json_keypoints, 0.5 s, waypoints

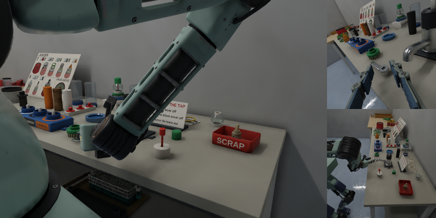R 367 348 50, 37 88 -31, 91 -40 -6, 45. Camera 12 -234 299, 73 63 -25, 66 -76 1
{"arm": {"points": [323.3, 243.0, 88.1, 337.6, 361.2, 52.3, 396.8, 335.2, 48.7]}}

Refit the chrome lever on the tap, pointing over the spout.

{"arm": {"points": [327.6, 251.6, 79.5, 341.7, 369.7, 43.4, 400.9, 343.8, 39.7]}}
